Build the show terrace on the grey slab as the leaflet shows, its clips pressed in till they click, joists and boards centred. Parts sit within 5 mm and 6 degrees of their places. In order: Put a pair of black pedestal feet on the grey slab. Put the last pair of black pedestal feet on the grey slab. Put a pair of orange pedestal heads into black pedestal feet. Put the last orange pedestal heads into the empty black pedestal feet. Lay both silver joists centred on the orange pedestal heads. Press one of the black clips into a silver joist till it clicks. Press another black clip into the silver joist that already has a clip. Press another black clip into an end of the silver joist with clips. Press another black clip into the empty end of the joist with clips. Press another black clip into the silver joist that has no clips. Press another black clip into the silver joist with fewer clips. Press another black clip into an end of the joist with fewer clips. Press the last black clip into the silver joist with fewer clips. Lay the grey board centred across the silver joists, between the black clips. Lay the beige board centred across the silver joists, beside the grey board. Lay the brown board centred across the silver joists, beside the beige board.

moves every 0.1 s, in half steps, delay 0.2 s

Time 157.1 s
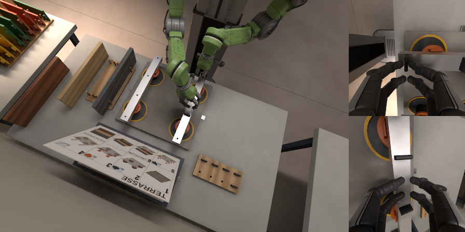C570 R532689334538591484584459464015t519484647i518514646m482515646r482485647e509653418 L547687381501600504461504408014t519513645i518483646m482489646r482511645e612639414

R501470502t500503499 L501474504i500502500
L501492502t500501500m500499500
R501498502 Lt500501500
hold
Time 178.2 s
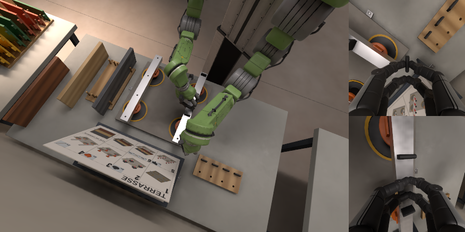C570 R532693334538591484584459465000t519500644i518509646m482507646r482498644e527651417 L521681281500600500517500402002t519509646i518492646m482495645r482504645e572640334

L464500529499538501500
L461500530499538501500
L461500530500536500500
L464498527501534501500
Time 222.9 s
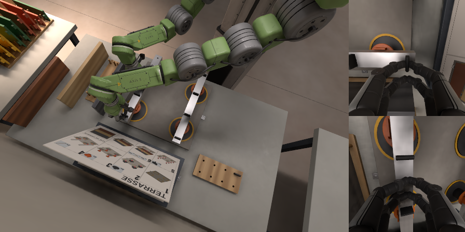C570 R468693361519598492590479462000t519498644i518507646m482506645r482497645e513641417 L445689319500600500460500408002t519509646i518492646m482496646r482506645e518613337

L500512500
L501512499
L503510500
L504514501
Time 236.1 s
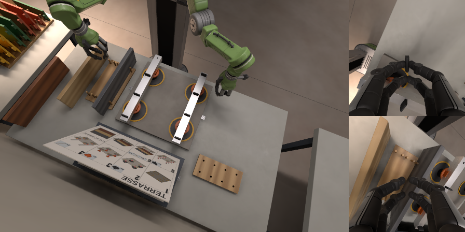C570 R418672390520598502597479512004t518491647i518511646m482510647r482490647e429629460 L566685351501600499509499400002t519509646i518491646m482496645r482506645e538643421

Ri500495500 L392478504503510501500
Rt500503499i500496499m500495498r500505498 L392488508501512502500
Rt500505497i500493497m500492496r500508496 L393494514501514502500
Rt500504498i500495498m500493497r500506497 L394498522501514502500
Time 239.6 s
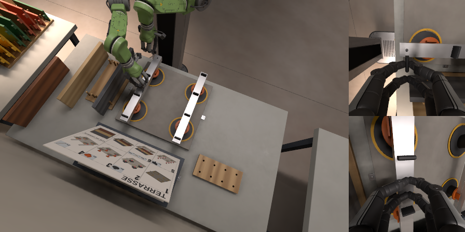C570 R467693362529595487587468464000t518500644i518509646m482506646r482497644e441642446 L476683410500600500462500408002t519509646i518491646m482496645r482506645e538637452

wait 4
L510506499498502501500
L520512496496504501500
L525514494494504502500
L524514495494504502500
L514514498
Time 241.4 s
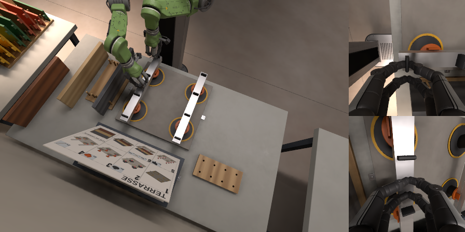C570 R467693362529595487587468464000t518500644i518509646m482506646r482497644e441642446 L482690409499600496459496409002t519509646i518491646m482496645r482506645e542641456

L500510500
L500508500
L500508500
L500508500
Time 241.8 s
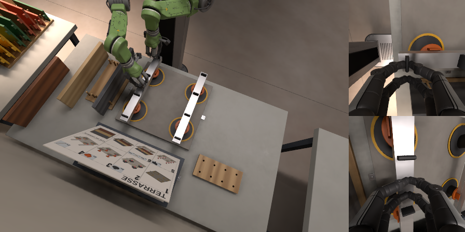C570 R467693362529595487587468464000t518500644i518509646m482506646r482497644e441642446 L482691409499600496459496409002t519509646i518491646m482496645r482506645e543642456

L501510502
L501512502
hold
hold
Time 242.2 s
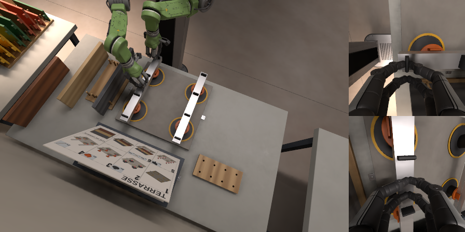C570 R467693362529595487587468464000t518500644i518509646m482506646r482497644e441642446 L481692409499600496459496409001t519508646i518491646m482496645r482506645e543642456

R499506503t500519489i500466479m500466478r500530481 L501504502
R499502503t500506496i500480490m500481490r500515492 L501498502
R499496503t500491501i500499498m500501498r500495500
R499490504t500486502i500506500m500508500r500488502
R499484504i500507501 L503498501
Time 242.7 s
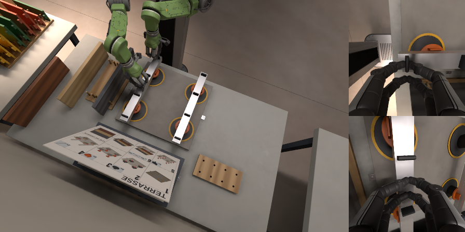C570 R467693362529595488587468463000t518496644i518508646m482507646r482495645e441642446 L482692409499600496459496409001t519509646i518491646m482496645r482506645e543642456

R501478502t500493502m500507501 L504498501
R501480502 L504500501
R501484502
R501490502 L503500501
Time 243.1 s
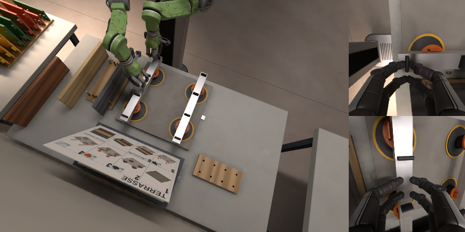C570 R467689362529595488587468463013t518485646i518514647m482514646r482486646e441641446 L482692408499600497459497409002t519509646i518491646m482496645r482506645e543642457

hold
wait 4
R500498500
hold
hold
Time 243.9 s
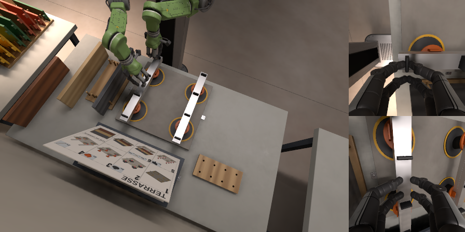C570 R467688362529595488588469463014t518485647i518515647m482515646r482485647e441640446 L482692408499600497459497409002t519509646i518491646m482496645r482506645e543642457

R501500502
hold
Lt500481490i501529484m500526484r500474484
L501498502t500493498i500511496m500510496r500490496
R501496502 Lt500501500i500499500m500499500r500501500
L501498502
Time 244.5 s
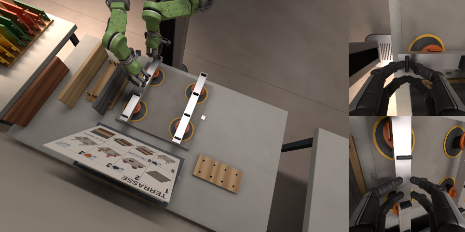C570 R467688362529595488588469463014t518485647i518515647m482515646r482485647e441640445 L482692408499600497459497409002t519509646i518491646m482496645r482506646e543642457

Lt500501499i500499499m500499499r500501499
Lt500501499i500498499m500498499r500501499
R497496503 L499494503t500505500i500495500m500493500r500507500
R488476510501502502500 L498472501500498500500t500513500i500489500m500486501r500513501
R474458516 L493448498500494500500t500514501i500487501m500483501r500516501
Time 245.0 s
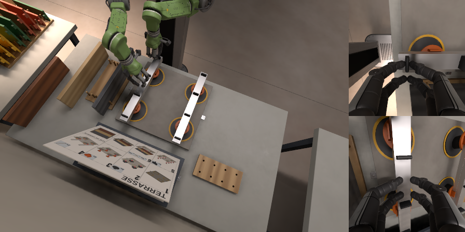C570 R467687362529595488588469463014t518485647i518515647m482515646r482485647e441640445 L483692408499600497459497409007t519512646i518488646m482493645r482508646e543642457

R446458529501502504500 L480446489500482500500t500509501m500487501
R423468541504504505500 L466456479500470500500t500503500m500492500r500507500
R410482547504504507500 L459470475500464500500i500497500
R407492550505504509500 L456482474500464500500m500498500
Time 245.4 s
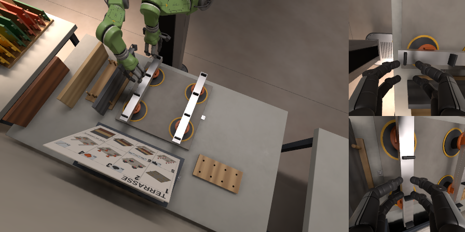C570 R461681365527595488588470462014t518485647i518515647m482515646r482485647e440639448 L481683407499600497465497406033t519526647i518476647m482477646r482523646e540638455

R407498550505504509500 L459490475500464500500
R408500549504504507500 L459492475500464500500e459498469
R408500549504504507500 L461494474501464502500e459504469
R407500550505504509500 L461498474501464502500
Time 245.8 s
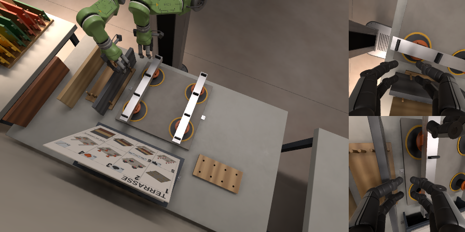C570 R438678376521597489588476458014t518485647i518515647m482515646r482485647e434638458 L471679400501600497495497400036t519526646i518473647m482474646r482526646e529635446

R407500550505504509500 L461500474500464500500
R408500549505504509500 L461498474500464500500
R408500549505504509500 L461498474501464502500
R408500549507504508500 L461498474499464503500
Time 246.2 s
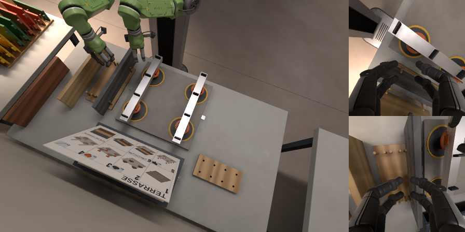C570 R418678387516598491587482455014t518485647i518515647m482515646r482485647e430637464 L462678394501600498522498403037t519526646i518473647m482474646r482526646e520633439

R407500550507504508500 L461498474499464503500
R407500550505504509500 L461498474501464502500
R408500549505504509500 L461498474501462502500
R408500549505504509500 L461498474498464501500
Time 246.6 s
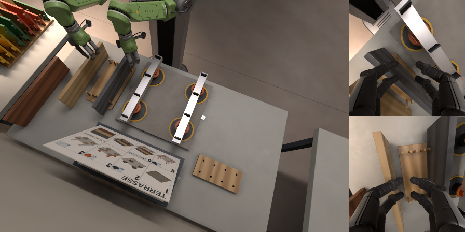C570 R397678397510599494587488452014t518485647i518515647m482515646r482485647e427635466 L453678388501600499548499412037t519526646i518473647m482474646r482526646e511630433

R408498549504506507500 L461498474498464501500
R410500549504504507500 L463498474501464502500
R412498546505504509500 L463498474501464502500
R419498544505504509500 L463498474499464503500
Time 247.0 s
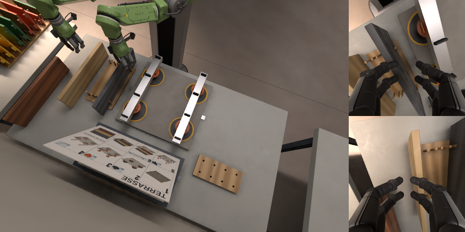C570 R379678406506600496585493449014t518485647i518515647m482515646r482485647e423633467 L445678383501600499568499427037t519526646i518473647m482474646r482526646e505628429

R436498537504504507500 L463498474499464503500
R456500526 L466498477499468503500
R479500513 L476498482499474503500
L484498488499482503500
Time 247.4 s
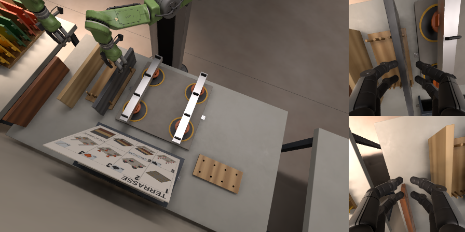C570 R362678415501600499584499446014t518485647i518515647m482515646r482485647e417632466 L436678377501600500586499448037t519526646i518473647m482474646r482526646e497625423

R504496501501500502500 L494498494
L500498500500498500500
L503498501
hold
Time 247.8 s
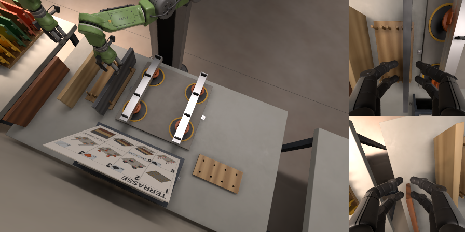C570 R358679417500600500584500446014t518485647i518515647m482515646r482485647e416632466 L431678374500600500592500461037t519526646i518473647m482474646r482526646e493623420

hold
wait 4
R504498501 L504498501
hold
R504498501 L504498501
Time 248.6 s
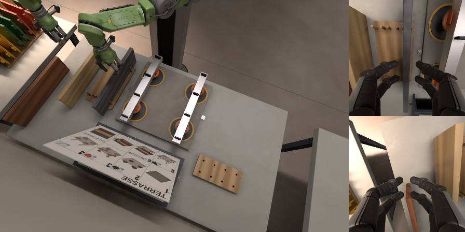C570 R359678417500600500584500446014t518485647i518515647m482515646r482485647e416632466 L431678374500600500592500461037t519526646i518473647m482474646r482526646e493623420

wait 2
L497516490
L490534480
L490556480
L494570487
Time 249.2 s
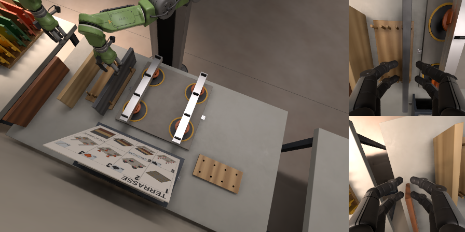C570 R359678417500600500584500446014t518485647i518515647m482515646r482485647e416632466 L431679373500600500592500461037t519526646i518473647m482474646r482526646e493623419

L501574496499498503500
L502570499
L503556501
L503538503
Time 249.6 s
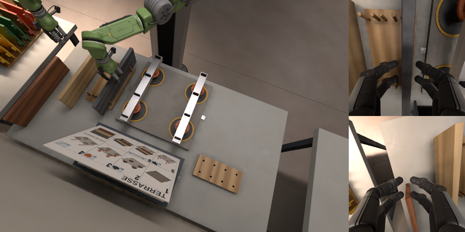C570 R359679417500600500584500446014t518485647i518515647m482515646r482485647e416632466 L429694369500600501592500462037t519526646i518473647m482474646r482526646e490628417

L503518501
L503504501
hold
hold
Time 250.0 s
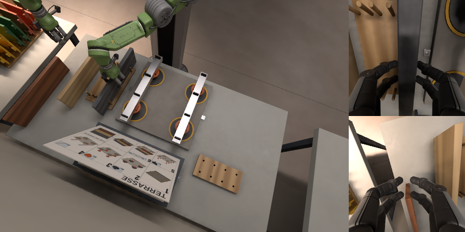C570 R359678417500600500584500446014t518485647i518515647m482515646r482485647e416632466 L429703369500600500592500462037t519526646i518473647m482474646r482526646e490631416

Lt500498500i500503500m500502500r500498500
Lt500496500i500505500m500505500r500495500
Lt500496500i500505500
Lt500496500i500505500m500505500r500495500
Lt500496500i500505500m500505500r500495500
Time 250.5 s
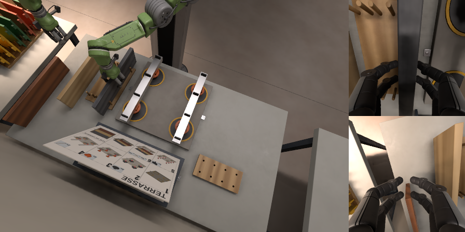C570 R359678417500600500584500446014t518485647i518515647m482515646r482485647e416632466 L429703370500600500592500462032t519524646i518476647m482475646r482524646e490631417

Lt500496500i500505500m500505500r500495500
Lt500496500i500505500m500505500r500495500
Lt500496500i500505500m500505500r500495500
Lt499500500i500501500m500501500r500499500
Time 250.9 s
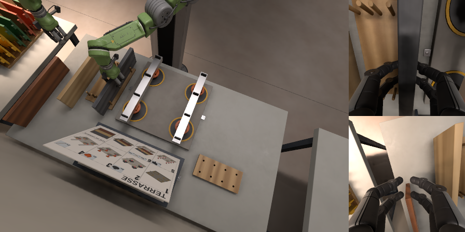C570 R359678417500600500584500446014t518485647i518515647m482515646r482485647e416632466 L429703370500600500592500462020t519518646i518482647m482482647r482518646e490631417

Lt500491496i500515494m500515494r500486494
Lt500481491i500528486m500528486r500472486
Lt500474487i500537478m500537478r500463478
L503494501r500464479
L503472501
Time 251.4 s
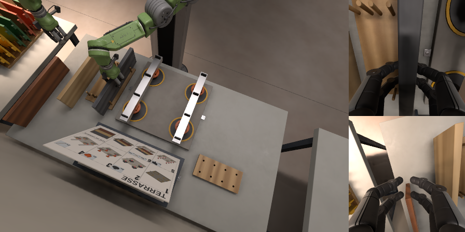C570 R359678417500600500584500446014t518485647i518515647m482515646r482485647e416632466 L429703370500600500592500462015t518515646i518485646m482484646r482515646e490631417

L503444501
L500414500
Re500488500 L502400499e497480497
L500388500
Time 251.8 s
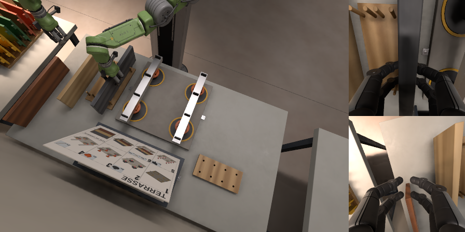C570 R359679417500600500584500446014t518485647i518515647m482515646r482485647e416632466 L429696370500600500592500462014t518515646i518485646m482485646r482515646e491630417

L500388500
L500394500
L502404499
L500420500
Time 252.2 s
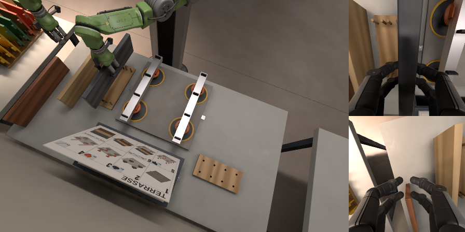C570 R359678417500600500584500446014t518485647i518515647m482515646r482485647e417630466 L429675370499600500592500462014t518515646i518485646m482485646r482515646e491624417

L503442501
L503466501
hold
hold
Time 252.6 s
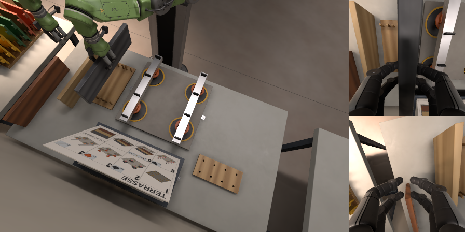C570 R359679417500600500584500446014t518485647i518515647m482515646r482485647e417630466 L429661370499600500592500462014t518515646i518485646m482484646r482515646e490615416

hold
B500501500
B499508500
B497520500
B495533499
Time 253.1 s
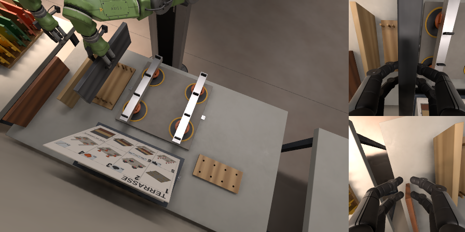C570 R359679417500600500584500446014t518485647i518515647m482515646r482485647e418630466 L429661369500600500592500462014t518515646i518485646m482484646r482515646e491614416

B493545499
B492554499
B492559499
B492559499
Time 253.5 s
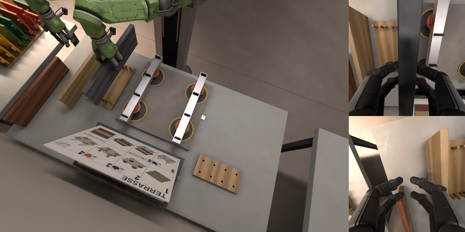C570 R371679414501600500584499446014t518485647i518515647m482515646r482485647e430630463 L441661367500600500592500462014t518515646i518485646m482484646r482515646e503614413

B492556499
B492549499
B494540499
B496528500
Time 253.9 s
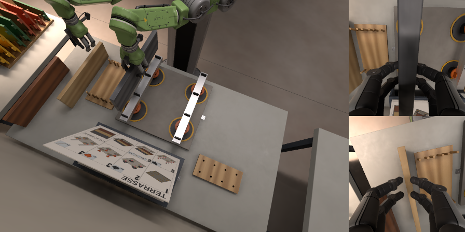C570 R400678407500600500584500445014t518485647i518515647m482515646r482485647e460630456 L470661359499600500592501461014t518515646i518485646m482485646r482515646e532614405

B498514500
hold
hold
hold
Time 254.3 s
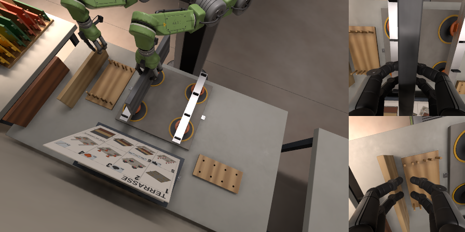C570 R410678404499600500584501445014t518485647i518515647m482515646r482485647e467630454 L480661356499600500592501461014t518515646i518485646m482485646r482515646e540614403

hold
hold
hold
hold
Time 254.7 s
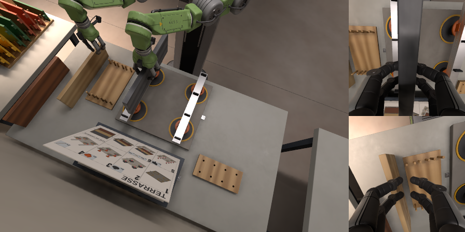C570 R408679405500600500584499445014t518485647i518515647m482515646r482485647e467630454 L477661357500600500592500461014t518515646i518485646m482484646r482515646e539614403

hold
hold
L501494502499502498500
L503492497498508492500
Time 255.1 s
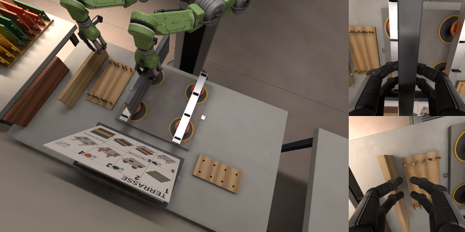C570 R409678404500600500584500445014t518485647i518515647m482515646r482485647e467630454 L479661357499600500592501461014t518515646i518485646m482485646r482515646e540614403

L505492490494514487500
L506490486491520484500
L507492483489524478500
L505494484486526477500
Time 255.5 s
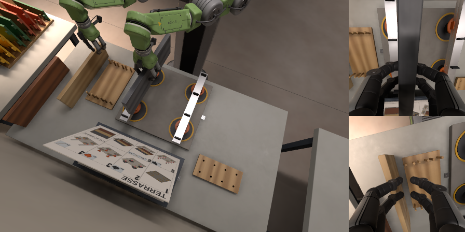C570 R409679405500600500584500445014t518485647i518515647m482515646r482485647e467630454 L479661355506600496589493455014t518515646i518485646m482485646r482515646e536613402

L505494484485528478500
L505492484483528480500
L507494483481526481500
L507494483481526481500
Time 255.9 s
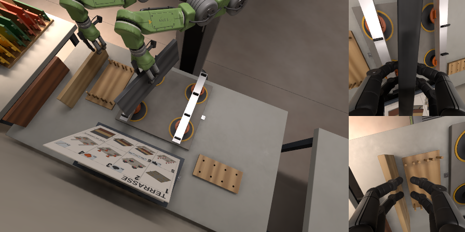C570 R409679405500600500584500445014t518485647i518515647m482515646r482485647e467630454 L480661351520597485577476441014t518515646i518485646m482484646r482515646e532613402

L508494485481526481500
L508494485480526483500
L508496485478528484500
L507496483476528484500
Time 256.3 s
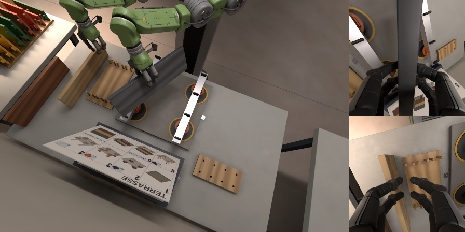C570 R409678405500600500584500445014t518485647i518515647m482515646r482485647e467630454 L481660346529590468559457432014t518515646i518485646m482484646r482515646e529618404

L510496484477526486500
L510496484476526489500
L510496484476526489500
L510496484474528489500
